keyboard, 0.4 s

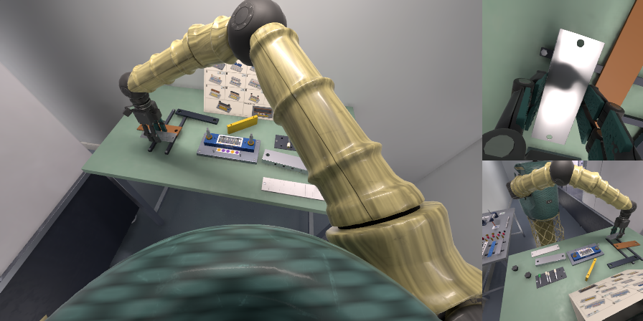R -362 616 595, 0 100 0, 19 0 98, 51. Base. Head -3 54. Camera 695, 0 81 59, 100 0 0

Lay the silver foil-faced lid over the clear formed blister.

> d70 r39 s1 x4
